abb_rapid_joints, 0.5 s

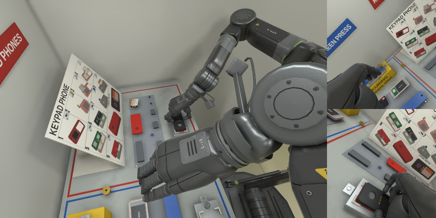R joints 107 65 -121 121 -129 49 -114, 459 -257 882, -1 3 -100, 99 14 -1, 25, tips 17 19 107, 17 74 108, 7 45 63, -10 42 56, -22 42 51. L joints 104 27 -67 99 68 -104 65, 501 78 1157, 0 0 -100, -100 0 0, 96, tips 15 12 123, 21 -106 124, 4 -106 125, -13 -107 122, -28 -104 102. Torso joints 274. Base. Camera 526 195 1470, -1 -67 -74, -100 4 -3
T_ROB_R: MoveAbsJ [106.5,65.1,-120.8,120.9,-129.2,48.8,-114.4], vmax, fine, tool0;
T_ROB_R: g_MoveTo 25.5;
T_ROB_R: Set_thumb [16.7,18.9,106.9];
T_ROB_R: Set_index [16.7,73.8,107.9];
T_ROB_R: Set_middle [6.7,45.0,62.9];
T_ROB_R: Set_ring [-9.9,42.1,56.1];
T_ROB_R: Set_little [-21.7,41.7,50.6];
T_ROB_L: MoveAbsJ [104.1,26.9,-66.7,99.2,68.3,-103.5,65.0], vmax, fine, tool0;
T_ROB_L: g_MoveTo 96.0;
T_ROB_L: Set_thumb [15.1,12.0,123.1];
T_ROB_L: Set_index [21.1,-105.6,124.2];
T_ROB_L: Set_middle [4.0,-106.2,125.3];
T_ROB_L: Set_ring [-12.5,-106.9,121.5];
T_ROB_L: Set_little [-28.1,-104.4,102.2];
Set_torso [273.6];
Set_base [0.0,0.0,0.0];

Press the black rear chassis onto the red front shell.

T_ROB_R: MoveAbsJ [105.6,64.8,-120.9,120.4,-130.1,48.3,-113.9], vmax, fine, tool0;
T_ROB_R: g_MoveTo 10.4;
T_ROB_R: Set_thumb [17.7,34.9,101.9];
T_ROB_R: Set_index [18.7,57.8,101.8];
T_ROB_R: Set_middle [6.7,45.0,63.9];
T_ROB_R: Set_ring [-9.9,43.1,57.1];
T_ROB_R: Set_little [-21.0,40.9,51.2];
T_ROB_L: MoveAbsJ [104.1,26.8,-66.8,99.0,68.3,-103.5,64.9], vmax, fine, tool0;
Set_base [0.1,0.2,0.0];
